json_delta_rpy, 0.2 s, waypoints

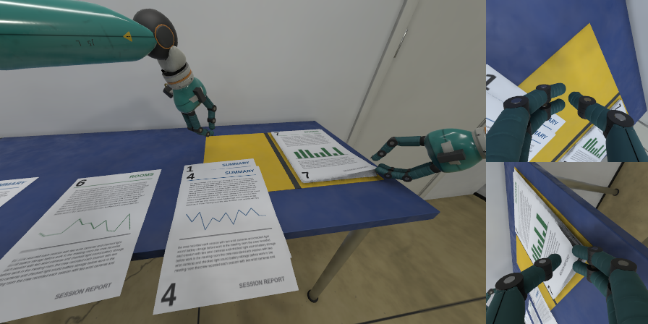R 540 -359 794, 57 48 -67, -50 -45 -74, 13, tips 0 -16 146, 12 15 146, -12 14 147. L 647 101 842, 36 -24 -90, 77 -48 43, 3, tips 0 11 145, 12 -10 147, -12 -10 147. Base. Head 0 35. Camera 196 0 1036, 82 0 -57, 0 -100 0

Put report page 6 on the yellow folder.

{"right": {"position": {"x": -29.0, "y": -24.9, "z": 14.9}, "rotation": {"roll": 2.1, "pitch": -2.1, "yaw": 0.7}, "grip": 0.14, "thumb": {"thumb_x": 0.0, "thumb_y": -2.0, "thumb_z": 0.0}, "index": {"index_x": 0.0, "index_y": 2.0, "index_z": 0.0}, "middle": {"middle_x": 0.0, "middle_y": 3.0, "middle_z": 0.0}}, "left": {"position": {"x": -0.5, "y": -0.4, "z": 0.4}, "grip": 0.03, "thumb": {"thumb_x": 0.0, "thumb_y": 0.2, "thumb_z": 0.1}, "index": {"index_x": 0.0, "index_y": 0.1, "index_z": 0.0}, "middle": {"middle_x": 0.0, "middle_y": 0.4, "middle_z": -0.1}}, "base": {"forward": -0.3, "left": 0.1, "turn_left": 0.0}}
